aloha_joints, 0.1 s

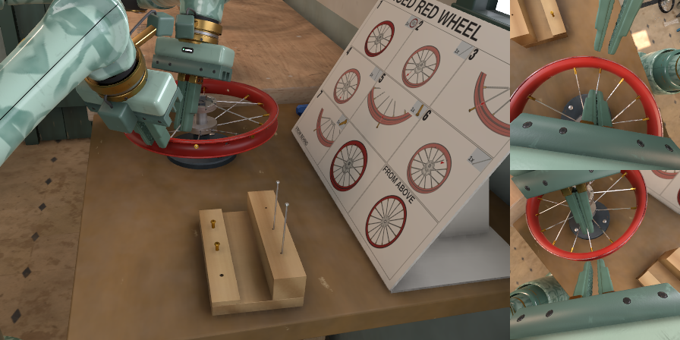R joints 79 6 -53 89 -144 108 131, 533 83 95, 5 54 -84, 99 -11 0, 10. L joints 92 45 -71 95 -112 104 100, 540 168 78, -5 -40 -92, -99 12 1, 0. Torso joints 224. Base. Camera 806 -490 406, -19 84 -50, 97 24 3
[1.610, 0.781, -1.241, 1.659, -1.954, 1.813, 1.749, 0.00, 1.379, 0.110, -0.928, 1.546, -2.511, 1.879, 2.279, 0.09, 0.224, 0.000, 0.000, 0.000]

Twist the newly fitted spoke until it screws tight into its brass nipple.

[1.610, 0.780, -1.241, 1.658, -1.954, 1.813, 1.750, 0.00, 1.530, 0.026, -1.041, 1.400, -2.468, 1.912, 2.298, 0.09, 0.224, 0.000, 0.000, 0.000]
